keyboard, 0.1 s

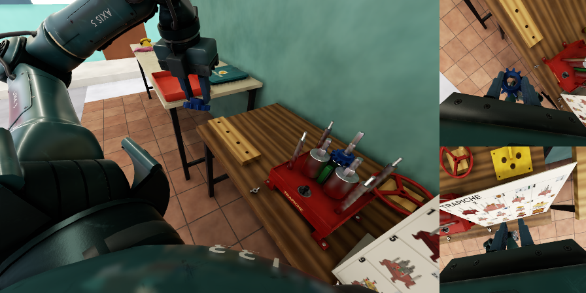R 459 197 -82, 21 97 12, 47 0 -88, 24. L -53 172 370, 10 96 25, 93 0 -37, 36. Base. Head 42 42. Camera 542, 0 67 74, 100 0 0

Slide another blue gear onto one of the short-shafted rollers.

L> x14 B -1 -13 3.3
